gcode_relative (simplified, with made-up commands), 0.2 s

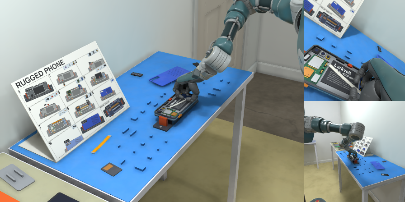R 432 -257 37, 8 2 -100, 82 -57 5, 3, tips 17 33 106, 18 59 108, 6 44 68, -10 41 61, -21 41 55. Base. Camera 456 1052 799, 7 -86 -50, -100 -6 -3

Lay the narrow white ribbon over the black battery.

G91 G1 X0.0 Y0.0 Z0.0 A0.0 B0.0 C0.0 S3.9
M100 (middle) 0.0 0.3 3.4
M100 (ring) 0.0 -0.2 2.2
